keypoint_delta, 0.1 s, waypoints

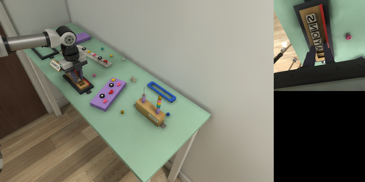R -277 590 667, 0 100 0, 73 0 69, 23. Base. Camera 629, 1 71 70, 100 -1 0

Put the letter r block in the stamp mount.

R499487499501500504501500504 B500500500
